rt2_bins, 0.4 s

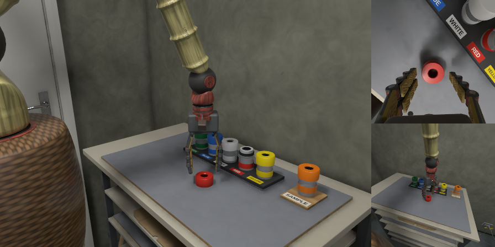R 573 -86 923, 1 0 -100, 76 -65 1, 73. Base. Camera -14 -751 1360, 58 75 -31, 78 -62 -3

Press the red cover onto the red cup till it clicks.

0 129 128 108 128 128 128 113 128 128 128
